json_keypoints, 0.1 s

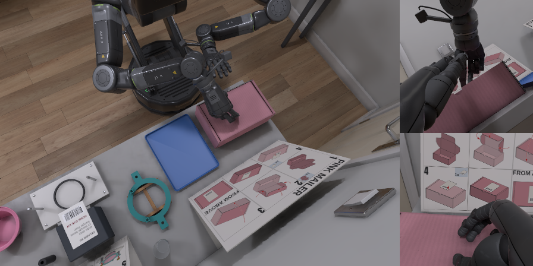R 631 -40 101, 26 52 -81, 95 -27 13, 25, tips 15 27 124, 24 67 125, 6 67 125, -10 41 66, -22 39 60. L 472 -19 37, 82 -29 -50, -47 16 -87, 30, tips 56 -104 75, 27 -143 97, 4 -153 102, -18 -145 97, -40 -123 85. Base. Camera 822 -371 851, -22 23 -95, 50 86 9
{"right": {"points": [599.6, -102.8, 198.2, 609.8, -34.1, 97.8, 652.6, -46.2, 103.9], "thumb": [14.9, 27.1, 124.5], "index": [24.1, 67.0, 125.3], "middle": [6.1, 67.1, 125.0], "ring": [-10.0, 40.6, 66.3], "little": [-21.6, 38.9, 59.7]}, "left": {"points": [373.7, 15.7, 96.9, 460.3, -14.6, 15.7, 483.6, -22.7, 58.7], "thumb": [55.7, -103.7, 74.8], "index": [27.1, -143.4, 97.1], "middle": [4.5, -153.2, 102.0], "ring": [-18.0, -145.0, 97.4], "little": [-40.4, -122.7, 85.4]}, "base": [0.0, 0.0, 0.000]}

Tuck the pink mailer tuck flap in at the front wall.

{"right": {"points": [600.3, -102.8, 197.1, 610.5, -34.2, 96.5, 654.0, -46.7, 102.8], "thumb": [13.9, 26.1, 124.5], "index": [24.1, 68.0, 125.2], "middle": [5.7, 67.2, 124.6], "ring": [-10.0, 40.9, 65.5], "little": [-21.4, 38.9, 59.8]}, "left": {"points": [373.7, 15.5, 96.8, 460.1, -14.8, 15.4, 483.7, -22.9, 58.8], "thumb": [56.0, -104.1, 75.0], "index": [27.1, -143.5, 96.9], "middle": [4.5, -153.1, 102.0], "ring": [-18.0, -145.0, 97.5], "little": [-40.8, -123.5, 84.6]}, "base": [0.1, -0.2, 0.000]}
